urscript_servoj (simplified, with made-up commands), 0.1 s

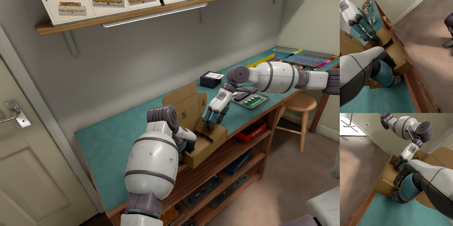R joints 79 42 -58 106 92 -62 -47, 649 -20 866, 8 19 -98, -8 98 18, 27, tips 21 35 153, 30 81 154, 5 82 154. L joints 63 47 -38 113 72 -85 -41, 623 197 825, 8 21 -97, -8 98 21, 3, tips 21 -45 152, 29 -69 152, 6 -68 149. Torso joints 423. Base. Camera 159 499 1431, 72 -42 -56, -57 -82 -11
right: servoj([1.3803, 0.7280, -1.0115, 1.8561, 1.6086, -1.0781, -0.8212])
right: rq_move(198)
right: set_thumb([0.021, 0.035, 0.153])
right: set_index([0.030, 0.081, 0.154])
right: set_middle([0.005, 0.082, 0.154])
left: servoj([1.1024, 0.8154, -0.6692, 1.9729, 1.2561, -1.4763, -0.7232])
left: rq_move(248)
left: set_thumb([0.021, -0.045, 0.152])
left: set_index([0.029, -0.069, 0.152])
left: set_middle([0.006, -0.068, 0.149])
set_torso([0.423])
set_base([0.000, 0.000, 0.0000])

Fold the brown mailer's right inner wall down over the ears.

right: servoj([1.4152, 0.6952, -1.0798, 1.8491, 1.4869, -1.1281, -0.7483])
right: rq_move(199)
right: set_thumb([0.022, 0.035, 0.153])
right: set_index([0.030, 0.083, 0.155])
right: set_middle([0.006, 0.081, 0.154])
left: servoj([1.0990, 0.8161, -0.6711, 1.9698, 1.2523, -1.4727, -0.7289])
left: rq_move(255)
left: set_thumb([0.022, -0.075, 0.140])
left: set_index([0.029, -0.057, 0.148])
left: set_middle([0.007, -0.058, 0.144])
set_base([0.000, 0.000, -0.0001])
